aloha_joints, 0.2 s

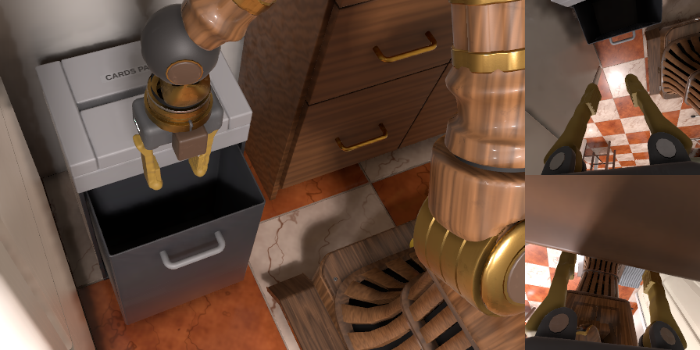R joints 119 10 77 88 118 84 -106, 430 13 794, 0 0 -100, 0 -100 0, 100. L joints 146 -4 -45 128 44 -36 -75, 294 431 694, -3 3 -100, 0 -100 -3, 39. Torso joints 107. Camera -54 561 1340, 40 -30 -86, -41 -90 12
[2.544, -0.077, -0.778, 2.238, 0.761, -0.632, -1.311, 0.39, 2.075, 0.174, 1.351, 1.544, 2.057, 1.470, -1.850, 1.00, 0.107]

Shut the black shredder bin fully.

[2.458, 0.061, -0.636, 2.298, 0.897, -0.360, -1.413, 0.25, 2.075, 0.173, 1.351, 1.542, 2.057, 1.471, -1.850, 1.00, 0.106]
